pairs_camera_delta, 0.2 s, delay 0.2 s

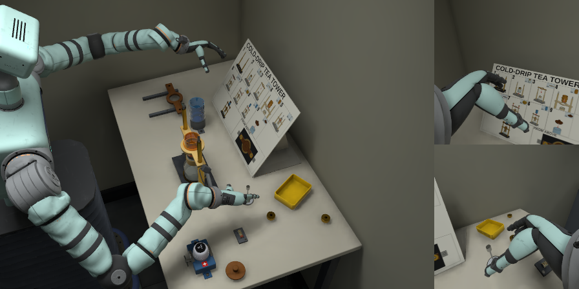R 81 147 1406, 36 -11 93, 89 32 -31, 59, tips 12 -10 103, 13 85 105, 5 37 63. L -7 -282 1554, 64 74 19, -56 62 -54, 81, tips 13 11 103, 18 -89 104, 3 -89 105. Base. Camera 2012, -1 -67 -75

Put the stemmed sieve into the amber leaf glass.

R: position x=+3 y=-1 z=+6 grip=-15 thumb thumb_x=+0 thumb_y=+11 thumb_z=+1 index index_x=+0 index_y=-12 index_z=+0 middle middle_x=+0 middle_y=+0 middle_z=+0 | L: position x=+0 y=+0 z=+0 rotation rx=+0.0 ry=-0.1 rz=+0.0 grip=-1 thumb thumb_x=+0 thumb_y=+0 thumb_z=+0 index index_x=+0 index_y=+0 index_z=+0 | base forward=+0 left=+0 turn_left=+0.0
